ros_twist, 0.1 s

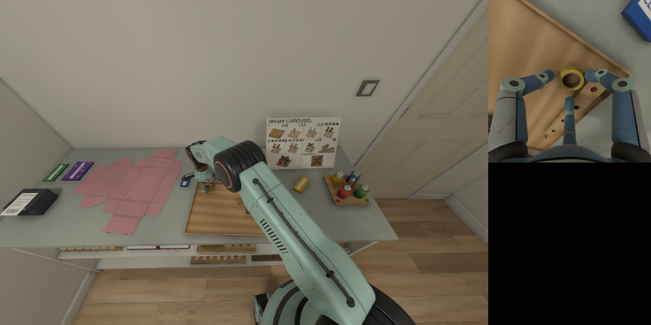R 565 330 42, 1 0 -100, 99 -15 1, 55, tips 0 -35 146, 30 18 146, -31 18 146. Base. Head -8 48. Camera 48 200 766, 67 -9 -74, -13 -99 0

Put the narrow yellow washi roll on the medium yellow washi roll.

twist: {linear: {x: 0.001, y: 0.002, z: -0.056}, angular: {x: 0.00, y: 0.00, z: 0.00}}
gripper: {position: 0.055}
thumb: {thumb_x: 0.000, thumb_y: 0.000, thumb_z: 0.000}
index: {index_x: 0.000, index_y: 0.000, index_z: 0.000}
middle: {middle_x: 0.000, middle_y: 0.000, middle_z: 0.000}
cmd_vel: {linear: {x: 0.000, y: 0.000}, angular: {z: 0.00}}
head: {pan: 0.00, tilt: 0.00}
